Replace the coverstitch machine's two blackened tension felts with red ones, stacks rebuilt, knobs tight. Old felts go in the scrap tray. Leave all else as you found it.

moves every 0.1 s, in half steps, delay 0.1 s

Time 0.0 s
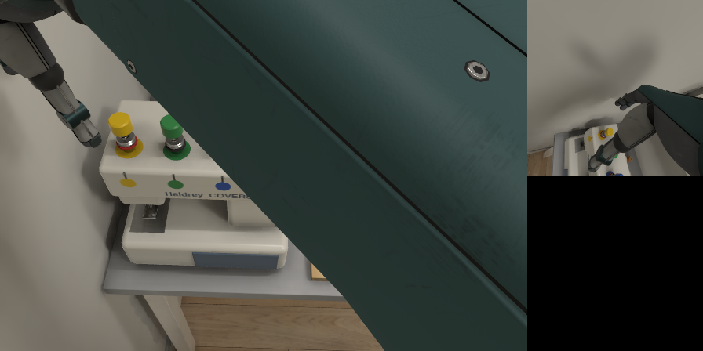C555 R458563314500600500430500571096t515488623i521606624m504606625e540538236

hold
B495500500
B482500500
B467500500
B460500501
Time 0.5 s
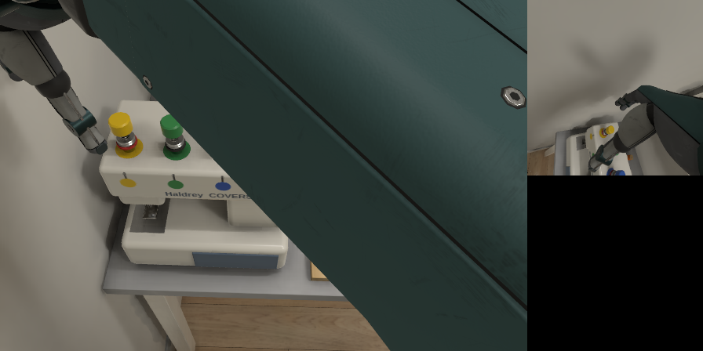C555 R462564309500600500430500571096t515488623i521606624m504606625e544538231

B466500501
B480500500
hold
hold
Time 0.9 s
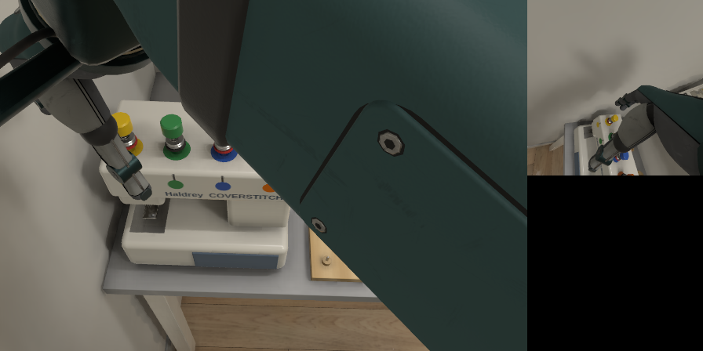C555 R469563302500600500430500571096t515488623i521606624m504606625e551538224

hold
hold
hold
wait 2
Ri499500500m500490500
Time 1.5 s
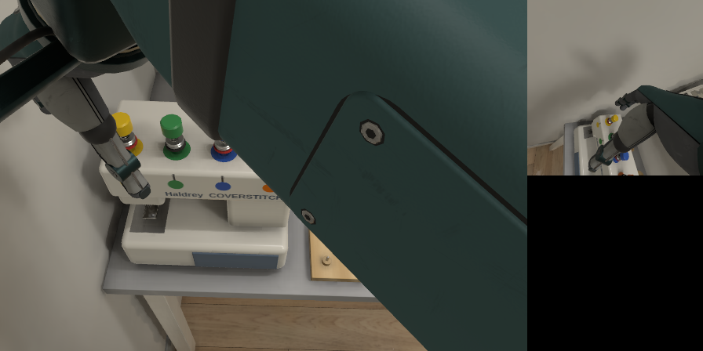C555 R469563302500600500430500571096t515488623i521606624m504606625e551538224

Ri497500500m500466493
Ri495500500m501445471
Ri495500500m502450457
Rm502472461
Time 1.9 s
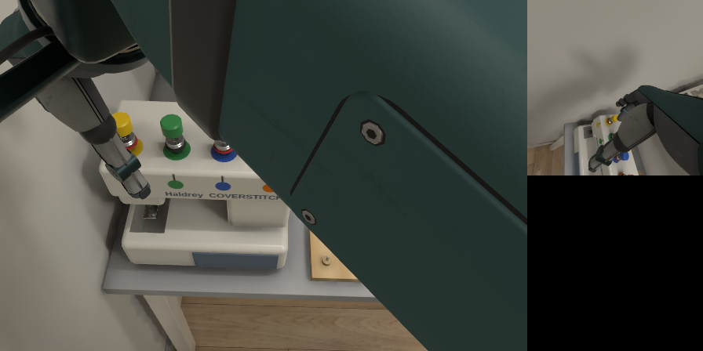C555 R469563302500600500430500571075t515488623i517605624m505552599e551538224

hold
Rm500497492
Rm500500495
R501500502t500505502i500490502
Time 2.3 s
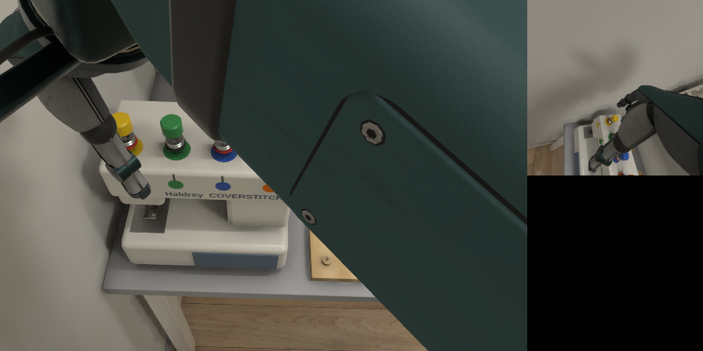C555 R469563302500600500430500571071t515488623i515605624m506543577e551538224

R501504510500502500500t500512502i500483502m500501497
R504510524500504500500t500511501i500484501
R505522547498510501500t500512500i500489500
R507532567496516501500t500509500i500489500
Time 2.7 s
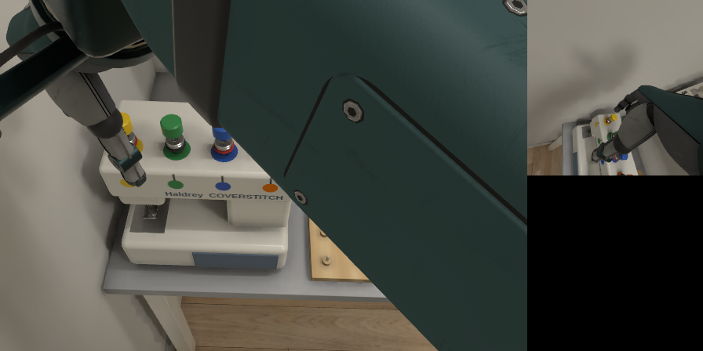C555 R469565307500600500432500574050t515500625i515587625m506544574e550538226

R510540585490526503500t500511500i500488500
R515544592485534505500t500511500i500490500
R515550592481540506500t500510500
R516554589481540506500t500509500
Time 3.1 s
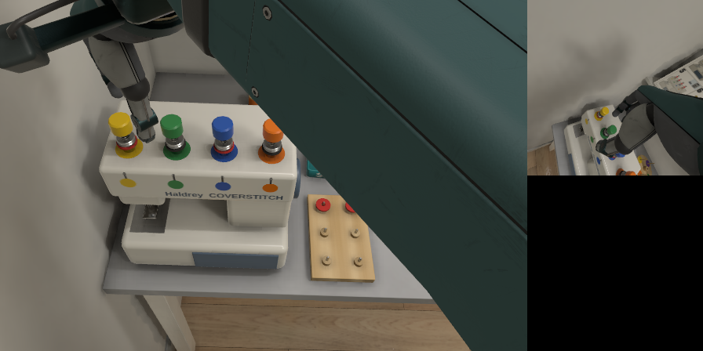C555 R471574324496599490451507587032t515513625i515576626m506544574e543541237

R516560583483536507500t500507499i501488498m500500499
R515564573489530506500t500502500i500499500m501500500
R511560553495518504500t500508499i500492499
R507550534498508501500t500501500i499505500m500500501
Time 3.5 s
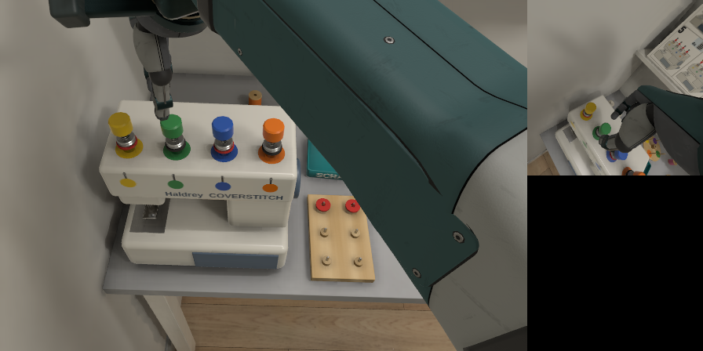C555 R473587339489598482470514594023t515519624i516570625m507544574e538545248

R505534517
R504524507t500497500
R503512501
R502506499
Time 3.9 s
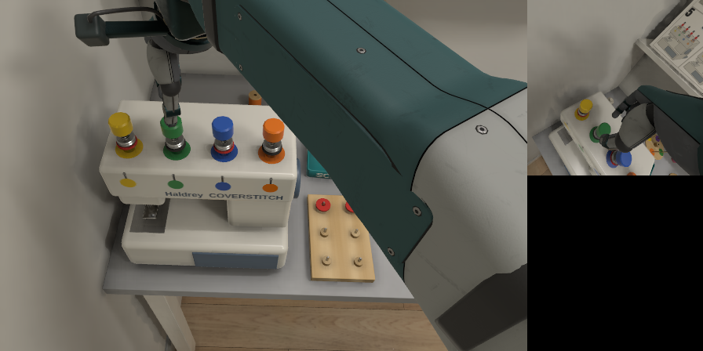C555 R474593341489598482471514595024t515520624i515574625m506544574e538546249

hold
hold
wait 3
R498510501
R498520501
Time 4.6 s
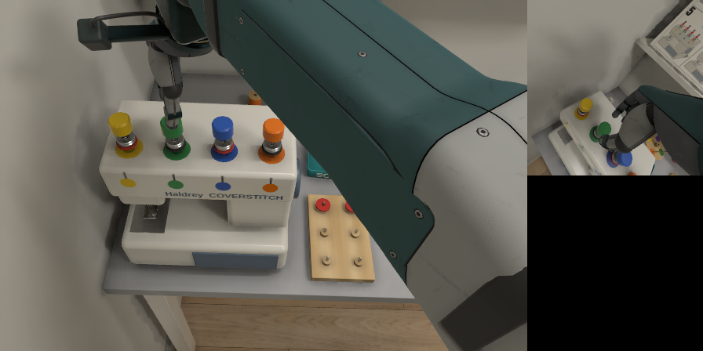C555 R474593341489598482470514595024t515519624i515574625m506544574e538546249

R500528500
R501532502
R502528512500502500500
R504524524500504500500
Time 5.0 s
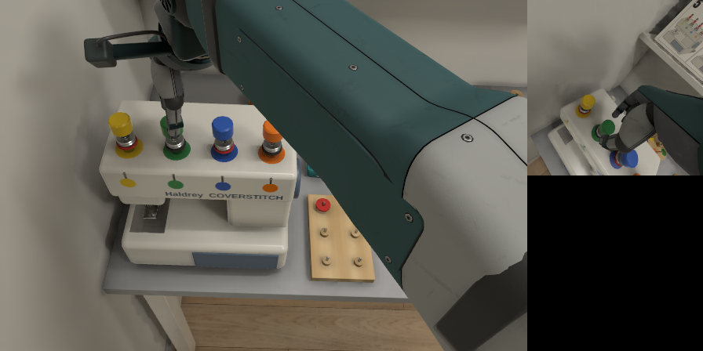C555 R474599341489598482471514595025t515519624i515574625m506544574e538546249

R508512533500504500500
R511504534500504500500
R502504539t498507500i500500501
R488502540t499511500
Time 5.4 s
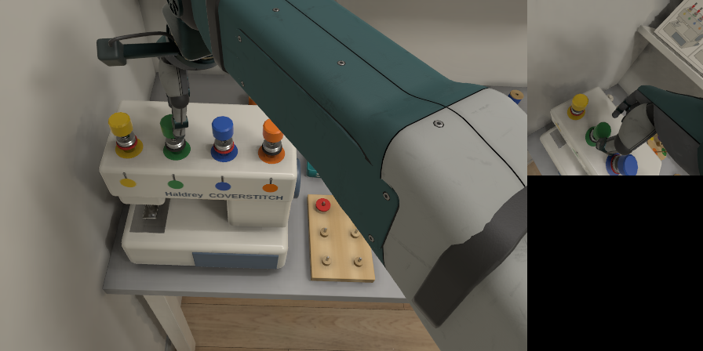C555 R475601347489598482473515595034t515510624i515574625m506544574e536549254

R467502527501498502500t502515500
R454504508501496502500t507515500
R462502481501494502500t510509500
R481500462500494500500t509502500
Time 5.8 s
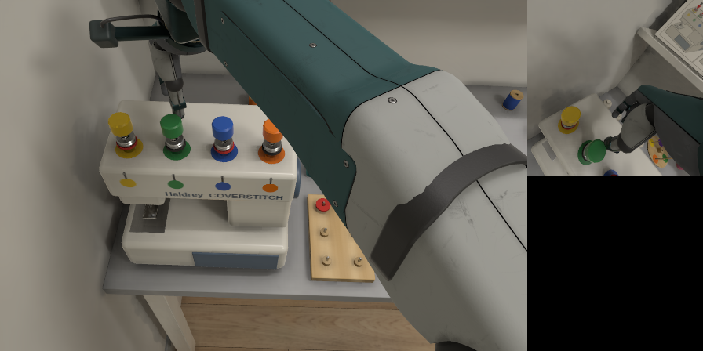C555 R469601351489598482471514595019t512524624i515574626m506544574e533552258

R507496462t503496500
R522500470500500500500t500492501
R534500483500504500500t496489501
R539498498500506500500t493488501
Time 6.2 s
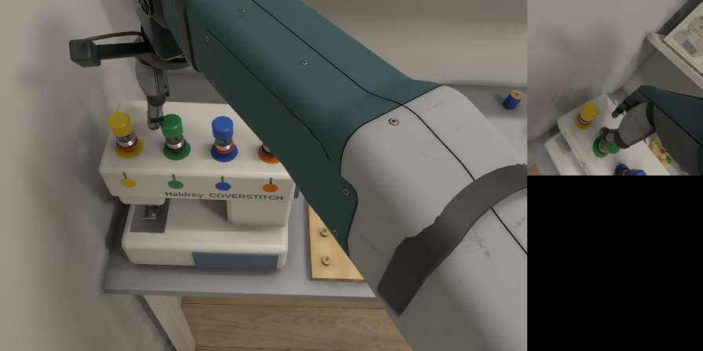C555 R470601344489598482470514594017t523527624i515574626m506544574e536548252

R533498517500506500500t489491501
R523498533500506500500t488498500
R504500539t491504499
R484500537t494508499
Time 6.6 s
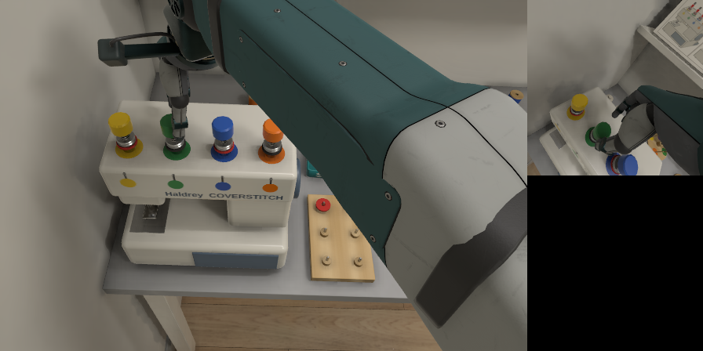C555 R476601347488598482474514596034t513510625i515574626m506544574e537549254

R466500524500496500500t499509499
R456500506502494499500t504510500
R463500483503492501500t508508500
R478502463500494500500t513504501
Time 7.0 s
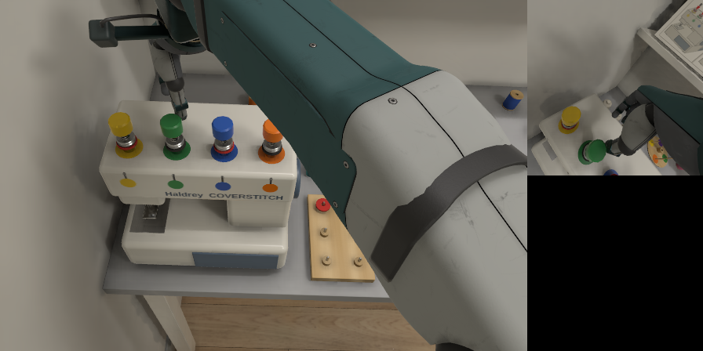C555 R469601351489598482471514595022t504522623i515574626m506544574e533552258

R501502456t512497502
R522502464500502500500t509490503
R538500481501506502500t503487503
R542500499500506500500t498487502
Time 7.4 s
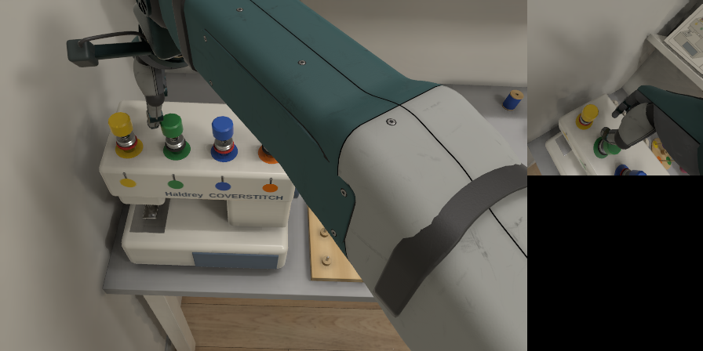C555 R470601344489598482470514594017t523527624i515574626m506544574e536548252

R533500519500506500500t493490501
R521500531500506500500t492496500
R504500539t491503499
R489500537t492510499
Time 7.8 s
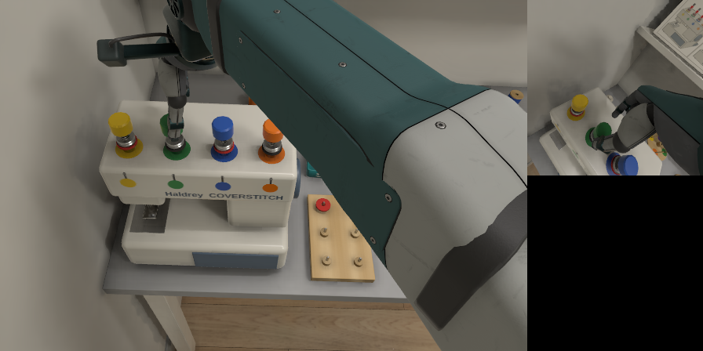C555 R475601347488598483474514596038t519506625i515574626m506544574e537549254

R469500527500496500500t496515499
R454500508500494500500t503518499
R459500484500494500500t509516500
R475500462500494500500t514509501
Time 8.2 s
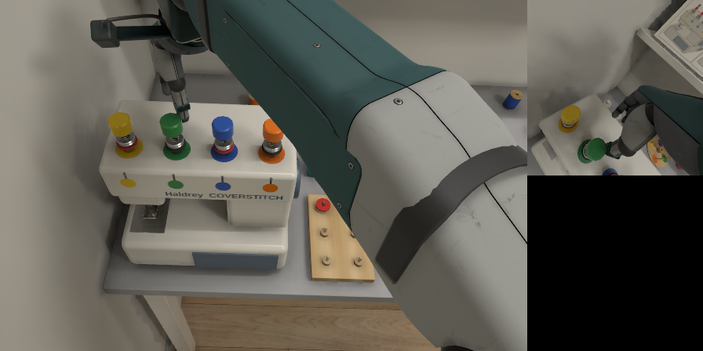C555 R470601351489598482471514595022t502522622i515574626m506544574e533552258

R501500458t513500501
R523502467501502502500t509493502
R539502485501506502500t504489502
R541500495500506500500t498487502
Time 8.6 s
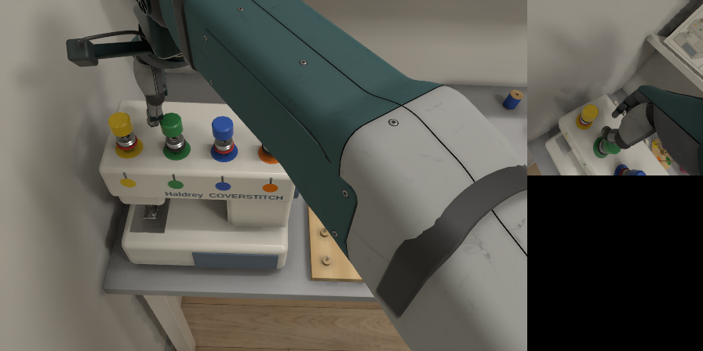C555 R470601344489598482470514594013t523531622i515574626m506544574e536548252

R526498490t494487502
R513496481500498500500t489493501
Rt491497500
R498498492t494501500
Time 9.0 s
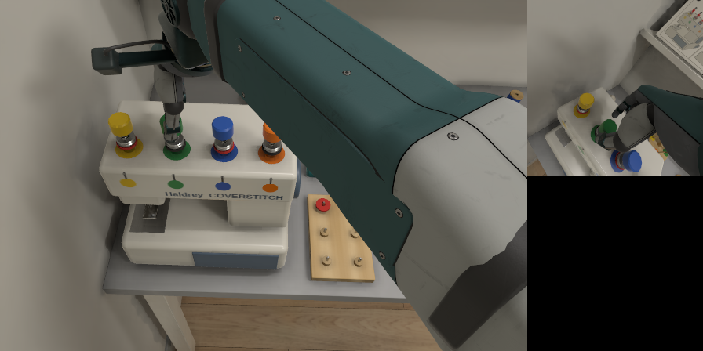C555 R474600341489598483471513595028t519516625i515574626m506544574e539546248

Rt497503500
hold
Rt500502500
hold
hold
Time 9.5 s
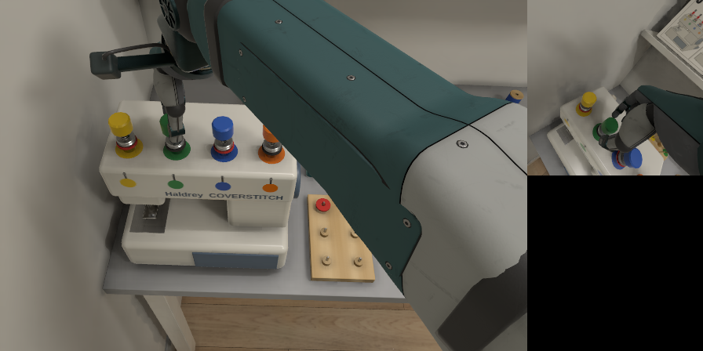C555 R474600341489598483471513595025t515519625i515574626m506544574e539546248

R500502513500502500500
R504502524
R508502533500504500500
R511500534500506500500
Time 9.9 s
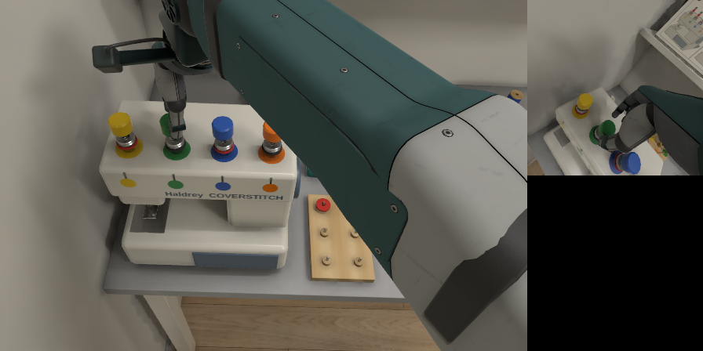C555 R475601345489598483472514595030t515514625i515574626m506544574e538547251

R502500539t500506499
R485500538t501510499
R466500526500498500500t504513499
R456500506500494500500t508513500
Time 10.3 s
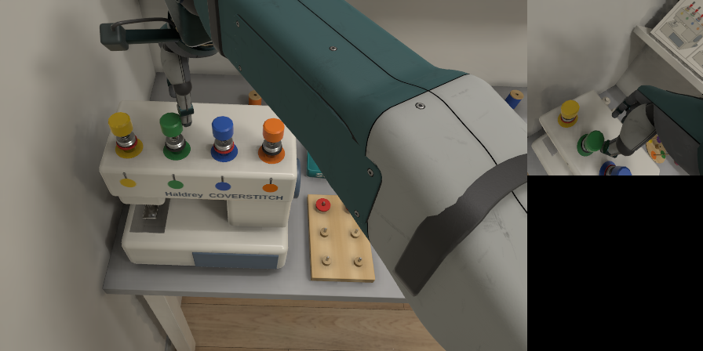C555 R473600351489598482473514595026t507517623i515574626m506544574e534551257

R462500481500494500500t511508500
R480502462500494500500t511502501
R506500460501498502500t506498501
R524498469t502496501
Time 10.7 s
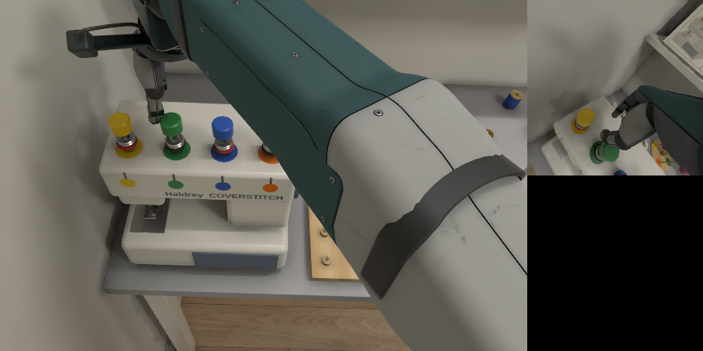C555 R468601346490598482469514594016t520527624i515574626m506544574e534550254

R533498485500504500500t499494501
R537498497500504500500t495492501
R525498492t492493501
R511496482t491497500
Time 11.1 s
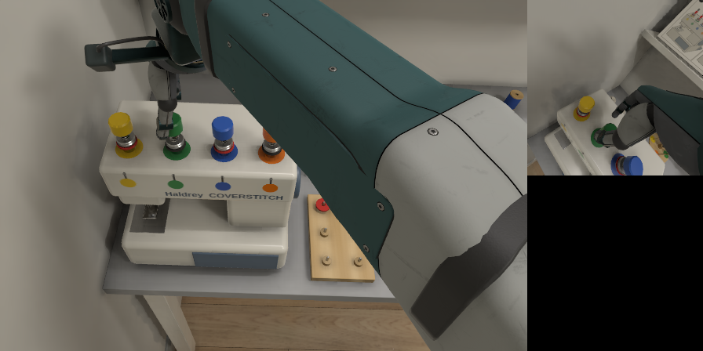C555 R474600343489598483471514595026t522517625i515574626m506544574e538547250

R499498484t491500499
R497498490500498500500t496501499
hold
hold
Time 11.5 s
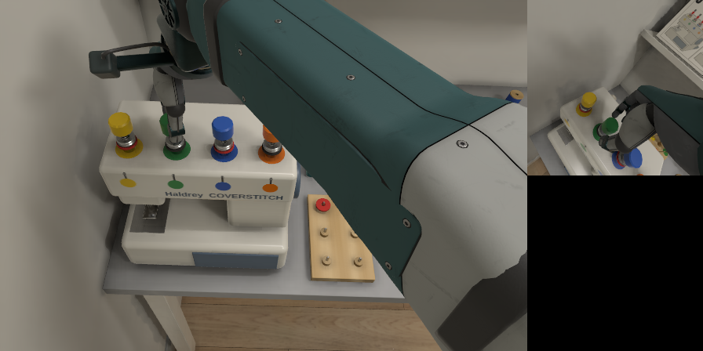C555 R474600341489598483471514595025t515519624i515574626m506544574e539546248

Rt501501500
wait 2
R518500515500504500500
R533500529500508500500
R518502530
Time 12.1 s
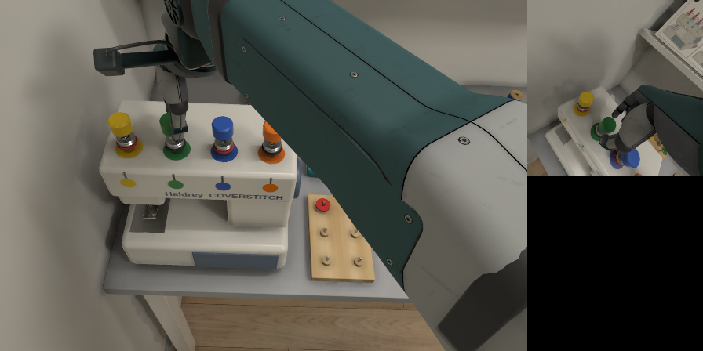C555 R477600344488598483473514595025t515519624i515574626m506544574e539546249

R491502524
R478502530
R477500539
R466500532500498500500
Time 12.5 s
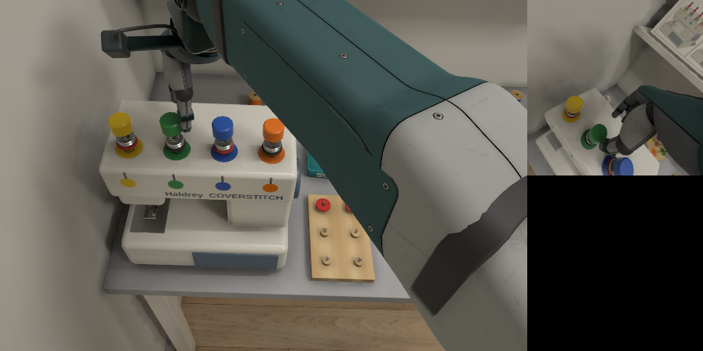C555 R475600350489598483474514595032t508512624i515574626m506544574e536550255

R453502511500494500500t508509501
R460502481500494500500t512507501
R481502462500494500500t510501501
R507500462t502499500
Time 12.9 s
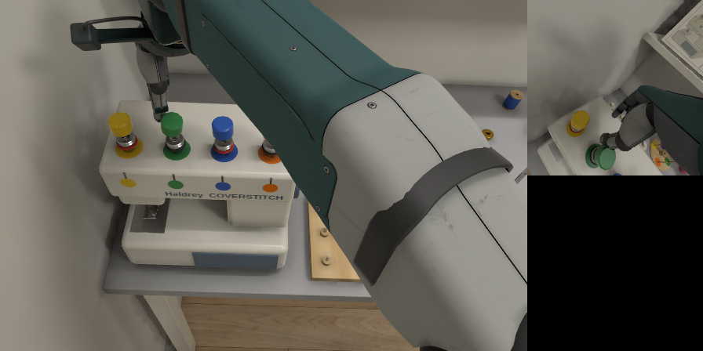C555 R468601348490598482469514594022t518522624i515574626m506544574e533551256

R522504470501502502500t498497500
R531506486
R539504496500506500500t495497500
R538504500t494500500
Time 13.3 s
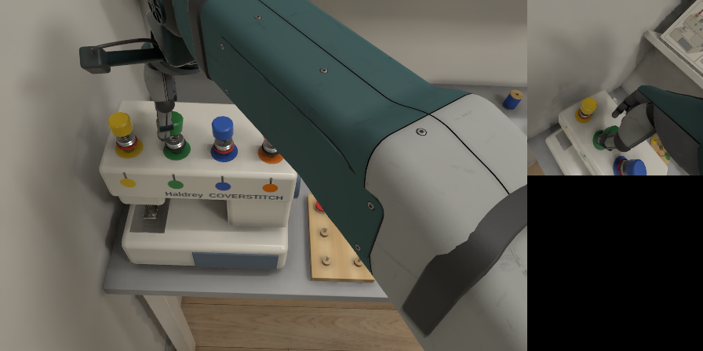C555 R473601343489598482471514595028t518516625i515574626m506544574e537547251

R528500495503504501500t495503499
R506492486513500506500t498502500
R487486479521496512500t501501500
R484490484521496512500
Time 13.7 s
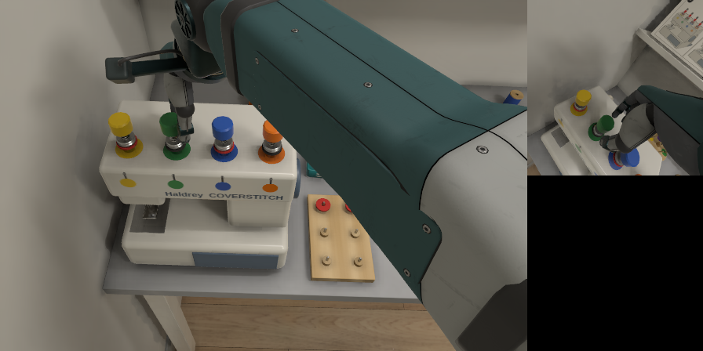C555 R475600341484598490471505596025t513519624i515574626m506544574e541544244

R493496492515498508500
R499500498508500504500
hold
R498500501500500500500
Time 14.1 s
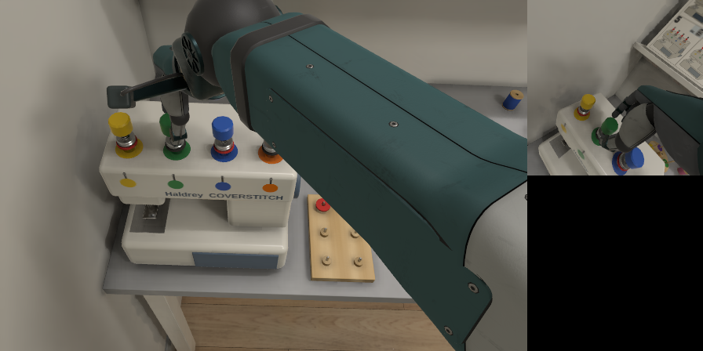C555 R474600341480598497470497595025t515519625i515574626m506544574e543542241

hold
Rt501505500i500493500
hold
Rt500505500i500493500
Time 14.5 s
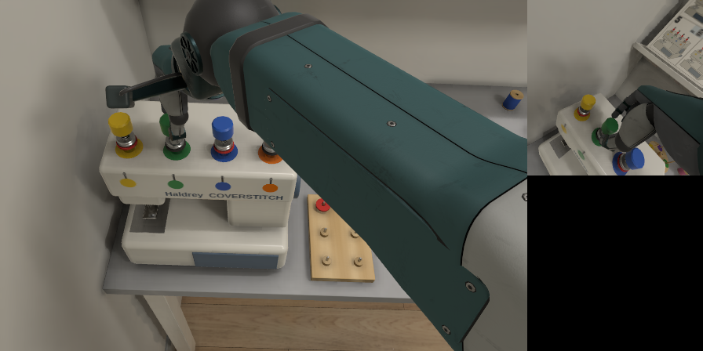C555 R474600341480598496470497595020t515522625i515570626m506544574e543542241

Rt500505500i500493500
Rt500505500i500493500
Rt500505500i500493500
Rt500503499i500495498m500500499
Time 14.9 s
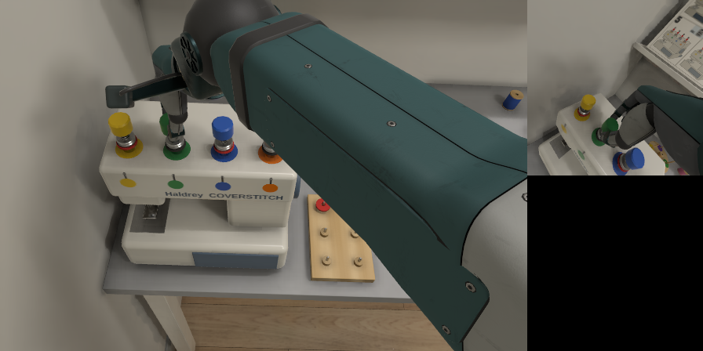C555 R474600341480598496470497595014t515525625i515565627m506544574e543542241

Rt500507498i501492497m500500497
Rt501511497i502488496
Ri502489497m500500497
Rt501512497i502488497m500500497
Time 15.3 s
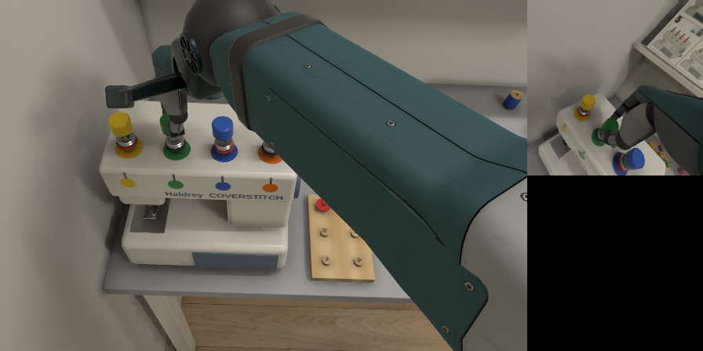C555 R474600341480598496470497595013t515526624i515563626m506544572e543542241

Rm500500497
Rm500500497
hold
Rt500511498m500500497
R502498499
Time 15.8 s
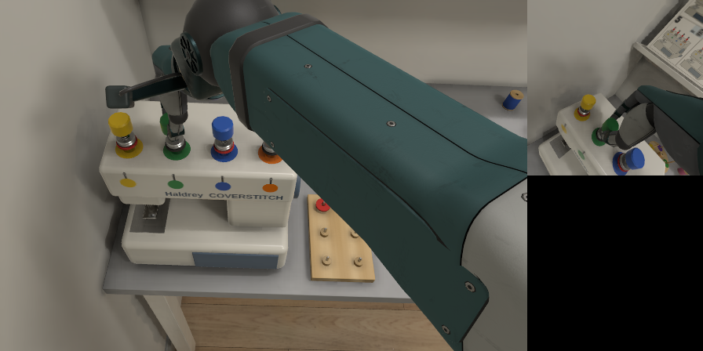C555 R474600341480598496470497595013t515526624i515564626m506544568e543542241

R500488500
R501478504m500500497
R508468525500504500500
R514466550500508500500
